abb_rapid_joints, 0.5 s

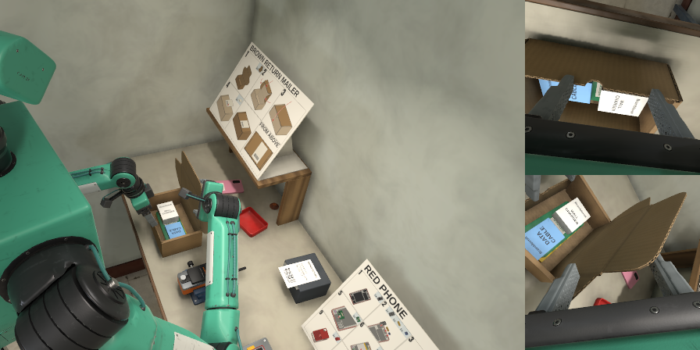R joints 30 12 -49 103 52 -61 89, 526 126 230, 19 79 -59, 49 45 75, 84. L joints -10 29 -14 123 21 -87 14, 422 268 88, 30 -7 -95, 21 98 0, 89. Torso joints 808. Camera 46 -576 1106, 54 52 -67, 77 -63 13
T_ROB_R: MoveAbsJ [29.8,12.3,-48.9,102.7,51.6,-61.0,89.2], vmax, fine, tool0;
T_ROB_R: g_MoveTo 83.8;
T_ROB_L: MoveAbsJ [-9.6,28.6,-14.0,123.0,21.1,-86.6,14.3], vmax, fine, tool0;
T_ROB_L: g_MoveTo 89.5;
Set_torso [807.8];

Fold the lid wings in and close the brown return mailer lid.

T_ROB_R: MoveAbsJ [30.6,16.0,-55.5,106.3,44.5,-53.0,71.0], vmax, fine, tool0;
T_ROB_R: g_MoveTo 76.1;
T_ROB_L: MoveAbsJ [-9.5,28.5,-14.2,122.2,21.0,-86.5,14.2], vmax, fine, tool0;
T_ROB_L: g_MoveTo 89.6;
